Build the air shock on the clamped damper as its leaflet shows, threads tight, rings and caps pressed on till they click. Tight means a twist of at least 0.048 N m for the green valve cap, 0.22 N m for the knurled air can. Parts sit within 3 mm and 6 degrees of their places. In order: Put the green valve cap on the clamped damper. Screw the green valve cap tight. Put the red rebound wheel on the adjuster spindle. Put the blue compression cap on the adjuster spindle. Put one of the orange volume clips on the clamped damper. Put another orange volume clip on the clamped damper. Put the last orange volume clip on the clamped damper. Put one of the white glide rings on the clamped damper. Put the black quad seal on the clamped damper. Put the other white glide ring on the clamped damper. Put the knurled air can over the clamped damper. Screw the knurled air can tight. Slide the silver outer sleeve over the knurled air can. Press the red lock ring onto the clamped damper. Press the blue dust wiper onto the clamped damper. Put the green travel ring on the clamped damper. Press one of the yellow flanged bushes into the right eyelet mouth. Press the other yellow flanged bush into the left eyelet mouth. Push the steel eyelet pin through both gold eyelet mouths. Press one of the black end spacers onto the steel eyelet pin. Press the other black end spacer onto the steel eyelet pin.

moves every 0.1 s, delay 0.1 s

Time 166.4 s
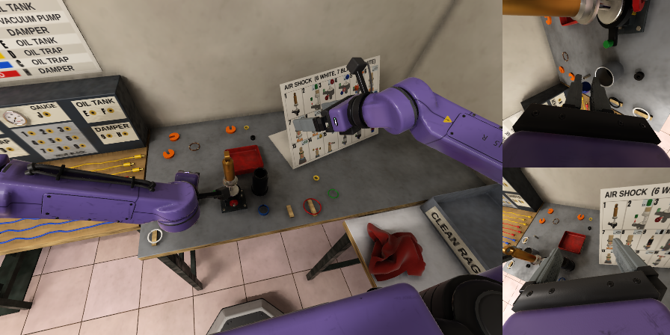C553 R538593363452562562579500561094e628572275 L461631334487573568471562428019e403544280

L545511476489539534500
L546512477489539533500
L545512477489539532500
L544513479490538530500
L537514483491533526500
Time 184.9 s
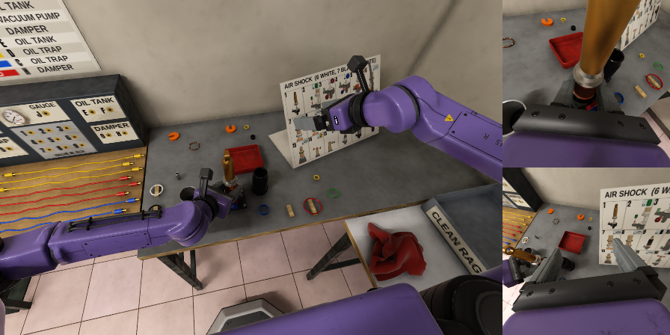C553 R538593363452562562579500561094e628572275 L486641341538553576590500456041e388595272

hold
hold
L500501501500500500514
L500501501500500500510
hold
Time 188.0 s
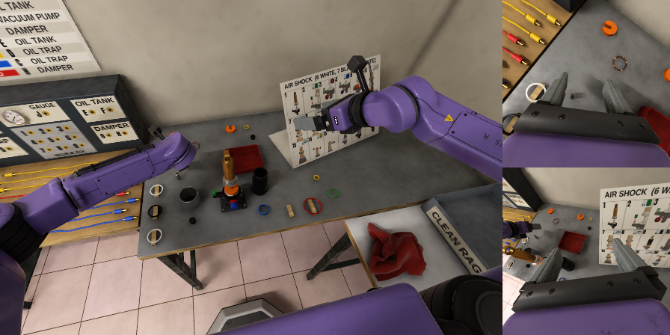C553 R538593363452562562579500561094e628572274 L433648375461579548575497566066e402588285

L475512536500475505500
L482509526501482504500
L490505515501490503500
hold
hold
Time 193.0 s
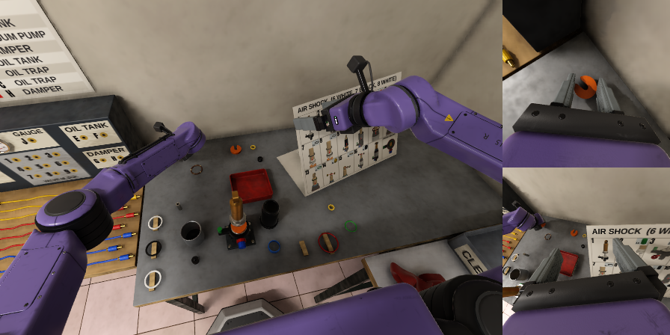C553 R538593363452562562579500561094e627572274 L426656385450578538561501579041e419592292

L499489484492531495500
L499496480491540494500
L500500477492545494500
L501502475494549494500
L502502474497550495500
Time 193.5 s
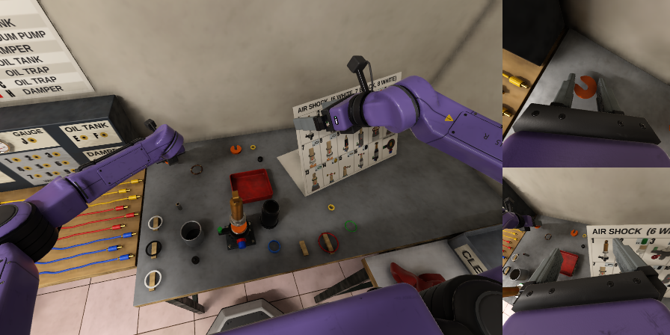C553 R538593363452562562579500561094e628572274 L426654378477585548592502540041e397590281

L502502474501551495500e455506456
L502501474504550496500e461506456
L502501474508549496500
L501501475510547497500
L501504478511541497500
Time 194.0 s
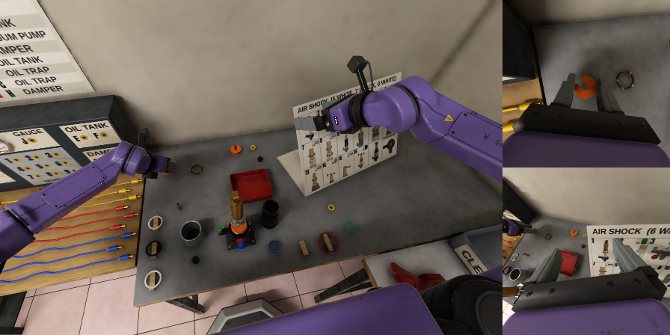C553 R538593363452562562579500561094e628572274 L427655368517583554596498473041e381592264

L500507483510533498500
L500509489507521498500
L500509494504512499500
L500507497
L500504499501502500500
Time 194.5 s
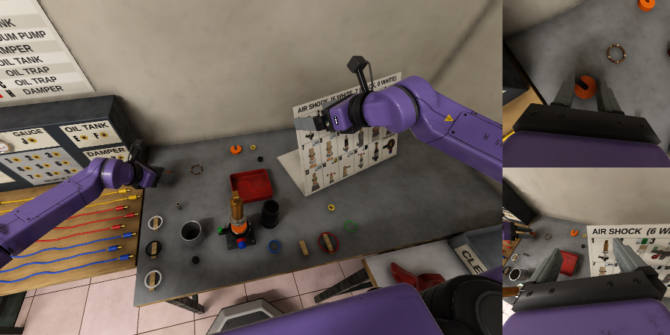C553 R538593363452562562579500561094e628572274 L427658363535577553583500445041e378594258

hold
hold
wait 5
L500501500
L500502499
L499504499
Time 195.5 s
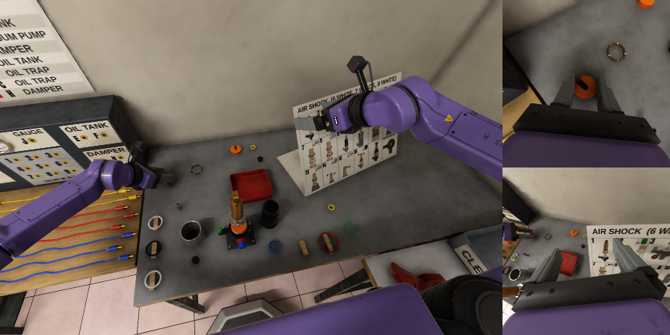C553 R538593363452562562579500561094e628572274 L427659363536577553583500444041e378594258

L499504499
L499504499
L500503499
hold
L500501500
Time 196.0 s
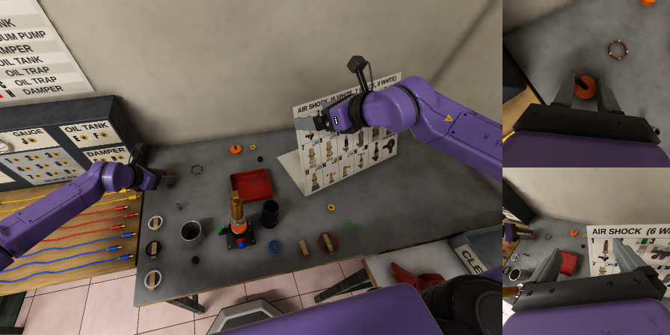C553 R538593363452562562579500561094e628572274 L427660362536577553583500444041e378594258

hold
hold
L500500500500500500514
L500500500500500500510
hold
hold
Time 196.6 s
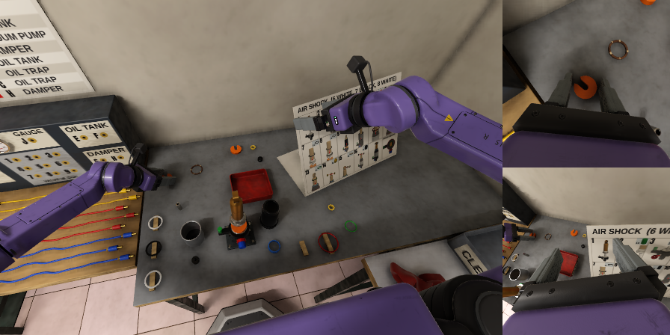C553 R538593363452562562579500561094e628572274 L427660363536577553583500444051e378594258

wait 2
L498496497
L497493494
L499487493501499499500
L506485496502498499500
L520485506504496498500
L535488517506495498500
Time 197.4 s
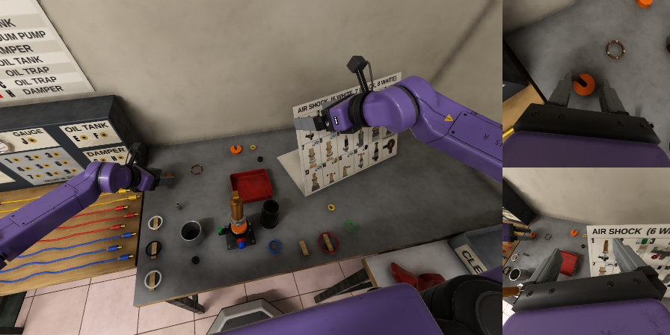C553 R538593363452562562579500561094e628572275 L427656361535576555584500445051e376593256

L548492527507493497500e519514524
L556494533508492497515e527519531
L560495536509492496500e533523533
L562495537509491496500e538524533
L562495538510491496500
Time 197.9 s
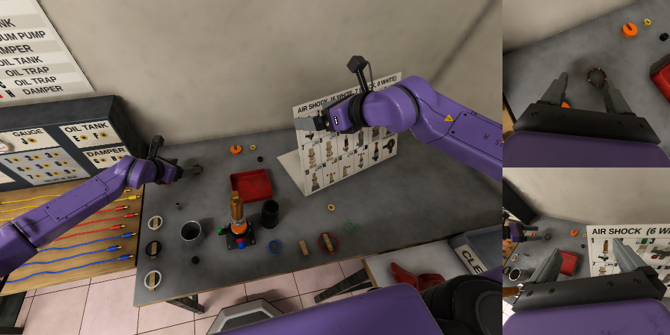C553 R538593363452562562579500561094e628572274 L447654372533569565589502454066e387599268

L562495538510491495500
L562495538510492495500
L561495537510492495500
L559495535509492496500
L554496532509493496500
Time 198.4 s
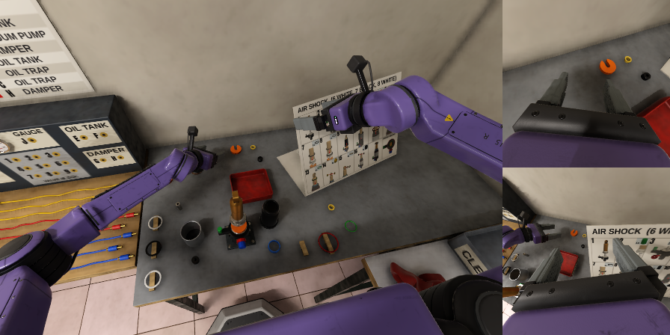C553 R538593363452562562579500561094e628572274 L474652389528556577594501465066e408608280

L544497525507494497500
L531498518505496498500
L517499510503497499500
hold
L502500501
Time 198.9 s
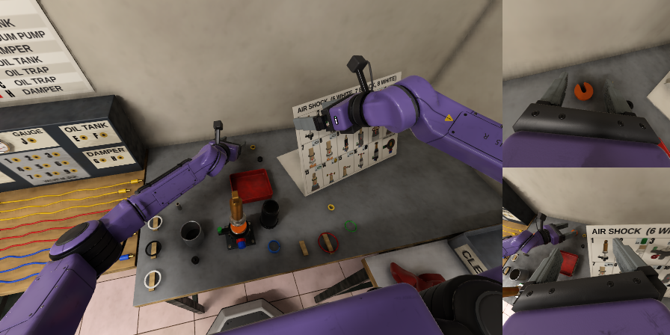C553 R538593363452562562579500561094e627572274 L486651396525550583596500471066e422610284

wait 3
L500500500
hold
hold
L500502500500501500488
L500506501500503500500
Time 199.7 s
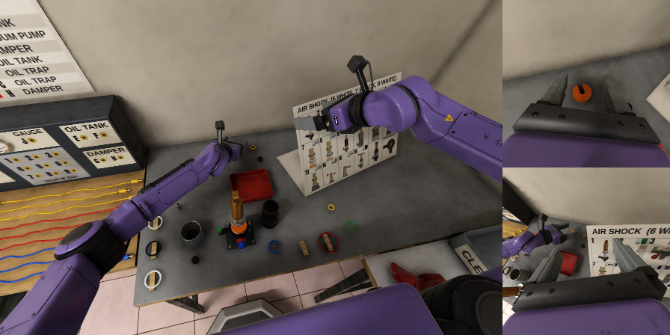C553 R538593363452562562579500561094e628572274 L486651396525550583596500470054e422610284

L500512501500505500500
L500516502500506500500
L501518501500507499500
L500518501500506499500
L500514501
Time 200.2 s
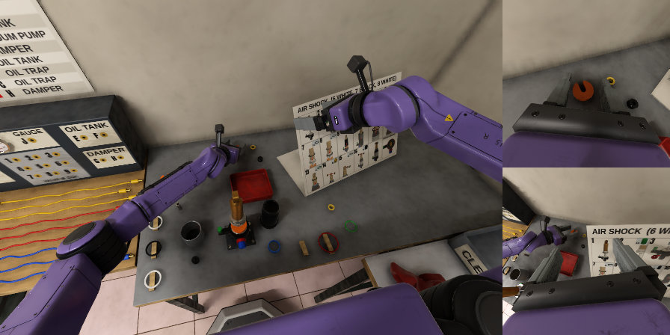C553 R538593363452562562579500561094e628572274 L486657397532550580593500463054e423611285

L500510500
hold
hold
hold
L500500500500500500482
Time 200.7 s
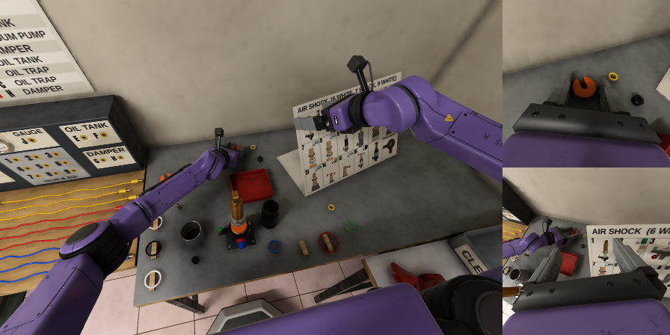C553 R538593363452562562579500561094e628572274 L486659397533550580592499462054e424611284

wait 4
L500500500500500500494
hold
hold
L500496500
L500492500
L500485500e495498500
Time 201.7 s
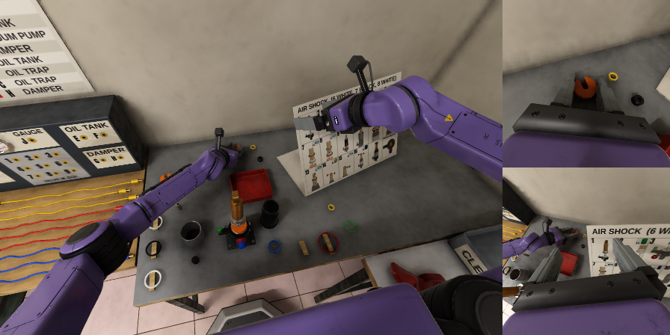C553 R538593363452562562579500561094e628572274 L486658397533550580592499462041e423611285

L500479500
L500474500
L499473500
L499477500
L500483500
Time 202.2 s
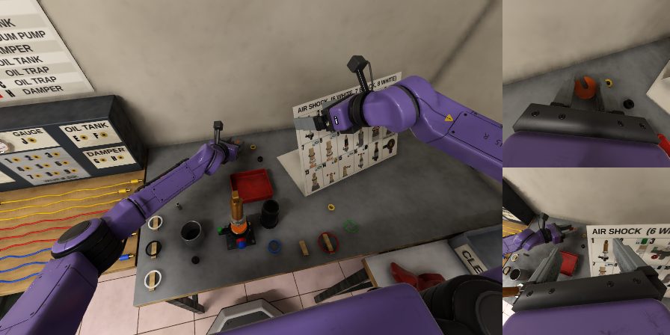C553 R538593363452562562579500561094e628572274 L486650397533550580593499462041e420608285

L500490500
L500495500
hold
hold
B499500500
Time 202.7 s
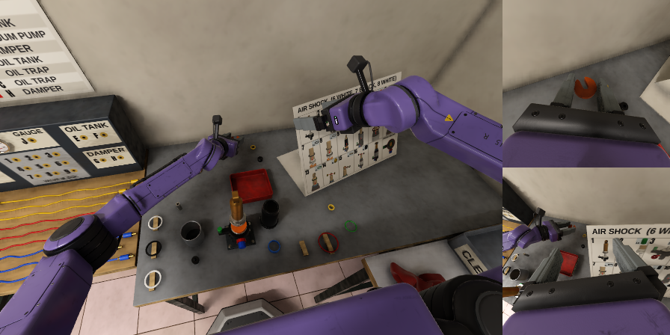C553 R538593363452562562579500561094e628572274 L486647397533550580592499462041e419607286

B491500500
B476500500
B460500500
B449500501
B446500501
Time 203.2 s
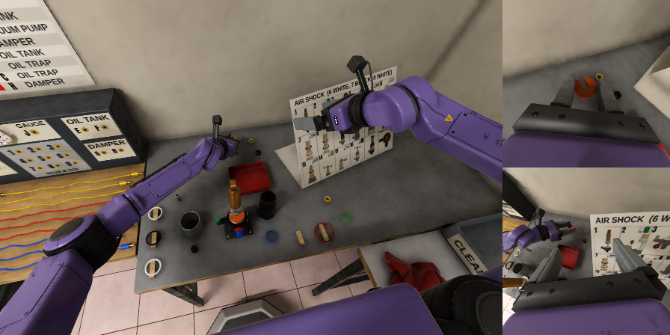C553 R538593363452562562579500561094e627572278 L486647397533550580592499462041e418607289

B451500501
L499502502500500500500 B463500500
B479500500
hold
hold
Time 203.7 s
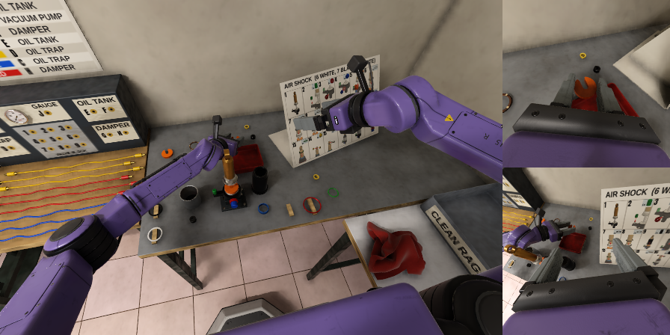C552 R538592363452561563579500561094e627572275 L486646397533550580592500462041e419607287

hold
hold
hold
L496496495
L489493492
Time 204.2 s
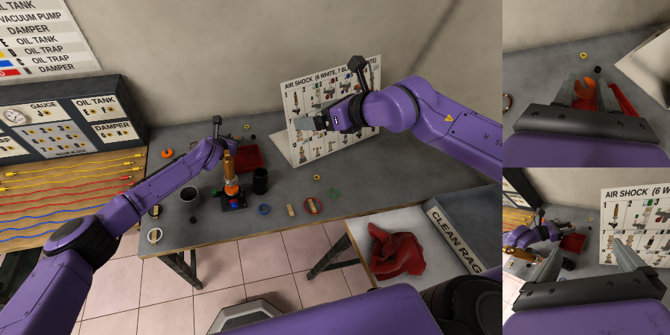C553 R538592363452562562579500561094e627572275 L486646396533550580592500462041e419607286

L477486485
L468479478500499500500
L459472470
L455469466
L454468463500499500500
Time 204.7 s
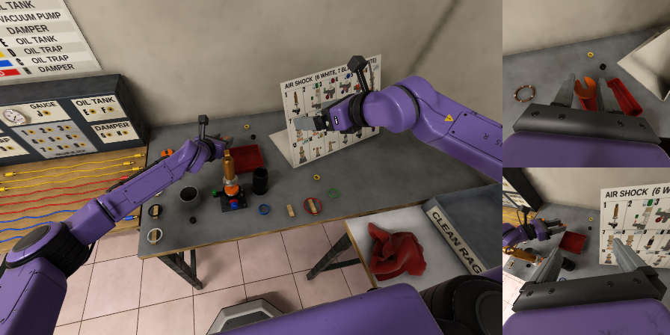C553 R538593363452562562579500561094e628572275 L474638388532550581593500463041e402604279

L457471460
L466476454e456490463
L476482447500499500500
L487490440
L495496434
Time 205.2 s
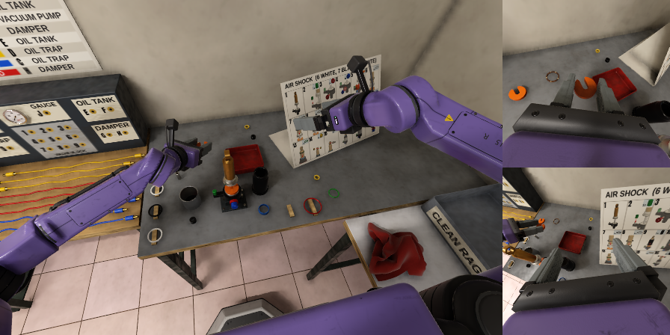C553 R538593363452562562579500561094e628572274 L460629366531549581593500464041e385601264

L501498431499499500500
L504500431
L509502434499499500500e485502468
L516505440500499500500e492508475
L529509451
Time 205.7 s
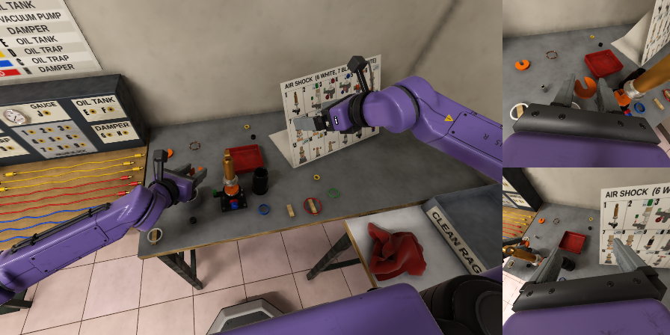C553 R538592363452562562579500561094e628572275 L463630340530550581594500466041e376600250

L542512462500499500500
L552516472500499500500
L557517479500498500500
L551516487
L542513493
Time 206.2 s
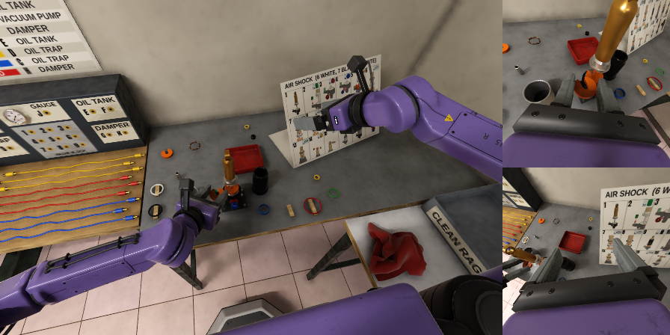C553 R538593363452562562579500561094e628572274 L481635330528550582595500467041e386611258

L526509500
L514505504
Le506505502
L501501503
hold
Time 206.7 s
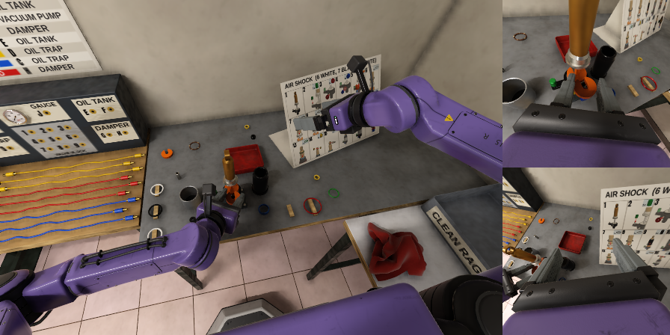C553 R538593363452562562579500561094e628572274 L488638331528550582595500468041e392615262

hold
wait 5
L500500501
L499500503499501500500
L499501507499502500500
L498501510
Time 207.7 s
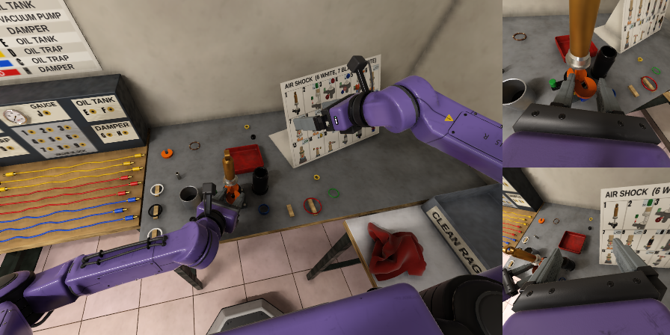C553 R538593363452562562579500561094e628572274 L488638332529550582594500467041e392615262

L497502512499502499500
L497501514499502499500
L497501515
L497500515
L497500514
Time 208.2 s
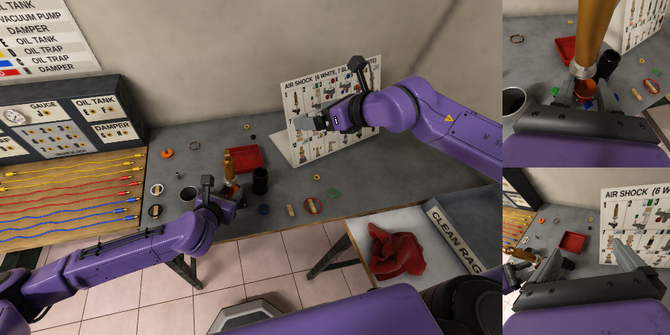C553 R538593363452562562579500561094e628572274 L487639338531551580594499465041e392613263

L497500512
L498500509
L498500506
L499500504
hold
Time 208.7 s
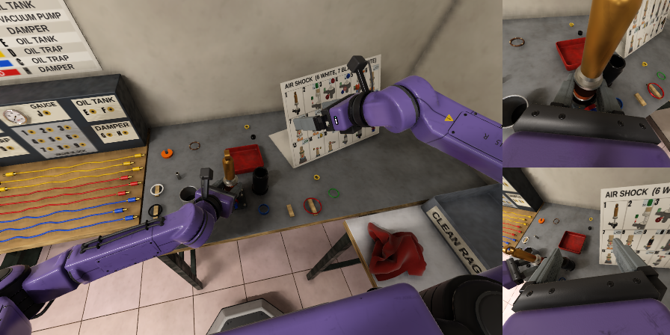C553 R538593363452562562579500561094e628572274 L486639341531551580593499465041e392613264

hold
hold
L500500500500500500515
L500500500500500500510
hold
L500500500
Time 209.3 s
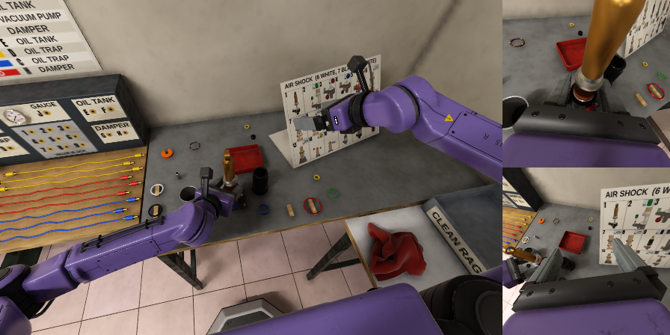C553 R538593363452562562579500561094e628572274 L486639341531551580593499464051e392613264

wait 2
L499499497
L497499493
L494498485
L491497478
L489495472
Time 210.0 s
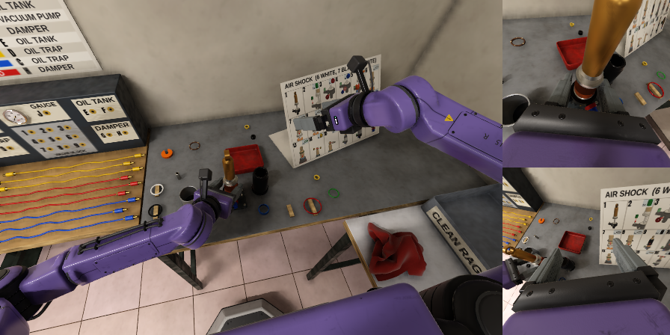C553 R538593363452562562579500561094e628572274 L484638338531551580593499464051e390612261

L487494471
L484495477500498500500e485496482
L479496489499495501500e487496485
L471497508499491501500
L464498525498488501500
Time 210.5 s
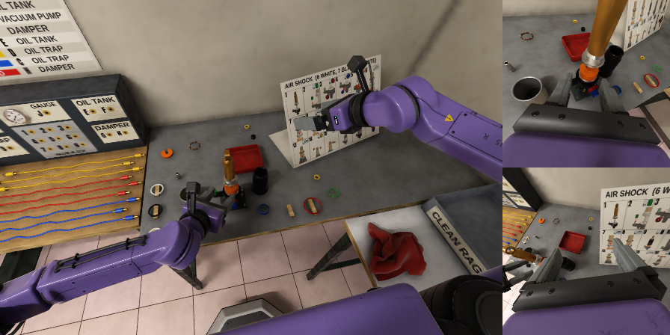C553 R538592363452562562579500561094e628572275 L477636331528552581595499468051e384610255

L458500538498485501500
L455500546498484500500
L454501549499483500500e502496508
L454500550499482500515e505498510
L454502549500482501500
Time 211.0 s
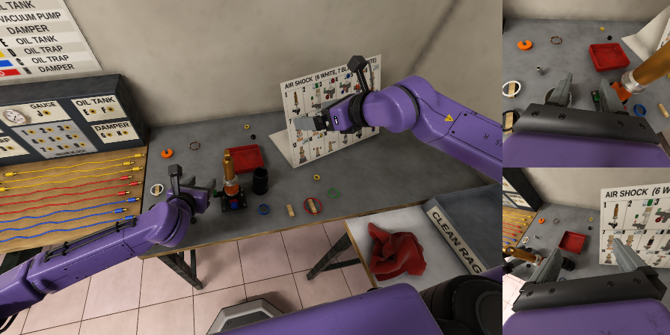C553 R538593363452562562579500561094e628572274 L460636348509554584599499490062e383607257

L453504549500482501500
L454509548500482501500
L454513548500482501500
L456517547501482500500
L456519547501482501500e520509517
